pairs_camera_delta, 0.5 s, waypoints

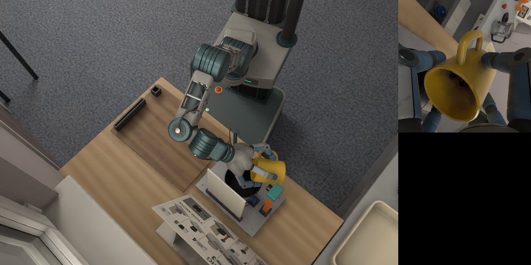R 219 125 1223, 79 36 50, 39 33 -86, 79, tips 0 -50 156, 46 0 157, 0 48 157, -51 0 157. Base. Camera 1405, -5 -41 -91

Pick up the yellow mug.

position x=-9 y=+3 z=+0 rotation rx=+2.4 ry=+11.1 rz=+4.2 grip=-15 thumb thumb_x=+0 thumb_y=+23 thumb_z=-6 index index_x=-36 index_y=-3 index_z=-14 middle middle_x=+3 middle_y=-34 middle_z=-12 ring ring_x=+35 ring_y=-3 ring_z=-11 | base forward=+0 left=+0 turn_left=+0.0
